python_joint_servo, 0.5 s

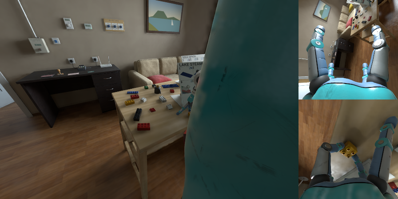R joints -40 77 -6 100 71 -48 51, 138 -607 20, 0 -1 -100, 64 -77 1, 30, tips 0 -22 123, 92 0 112, 0 22 123, -92 0 112. L joints 26 47 18 100 -61 93 -150, 420 310 452, 13 -96 -26, -96 -7 -26, 126, tips 0 73 123, 73 0 123, 0 -73 123, -73 0 123. Torso joints 526. Base. Head -60 30. Camera 121 -78 384, 44 -75 -50, -86 -51 0
right.servo_j([-0.692, 1.337, -0.105, 1.740, 1.243, -0.844, 0.887])
right.gripper.move(0.030)
right.move_thumb(0.000, -0.022, 0.123)
right.move_index(0.092, 0.000, 0.112)
right.move_middle(0.000, 0.022, 0.123)
right.move_ring(-0.092, 0.000, 0.112)
left.servo_j([0.462, 0.826, 0.310, 1.749, -1.057, 1.618, -2.610])
left.gripper.move(0.126)
left.move_thumb(0.000, 0.073, 0.123)
left.move_index(0.073, 0.000, 0.123)
left.move_middle(0.000, -0.073, 0.123)
left.move_ring(-0.073, 0.000, 0.123)
torso.move(0.526)
base.move(0.000, 0.000, 0.000)
head.move(-1.041, 0.528)

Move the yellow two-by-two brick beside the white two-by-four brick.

right.gripper.move(0.011)
right.move_thumb(0.000, 0.005, 0.107)
right.move_index(0.088, 0.000, 0.115)
right.move_middle(0.000, -0.015, 0.097)
right.move_ring(-0.088, 0.000, 0.116)
base.move(0.000, 0.000, -0.001)
head.move(-1.040, 0.528)
